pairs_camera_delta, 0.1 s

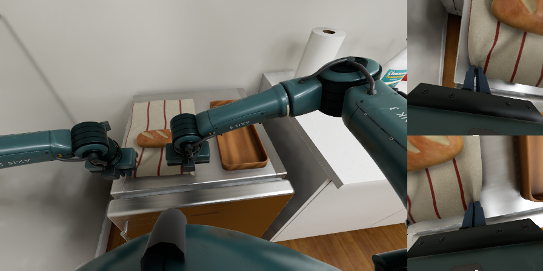R -44 95 565, -3 50 87, 100 -6 8, 2. L -233 110 549, -3 48 88, 100 -6 7, 7. Base. Head -9 46. Camera 1353, 0 -69 -72

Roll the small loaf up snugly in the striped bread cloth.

R: position x=+3 y=+15 z=-16 rotation rx=-3.7 ry=+0.3 rz=-0.3 grip=-2 | L: position x=+1 y=+15 z=-15 rotation rx=-4.0 ry=+0.0 rz=-0.4 grip=-2 | base forward=+0 left=+0 turn_left=+0.0 | head pan=+0.1 tilt=-0.1
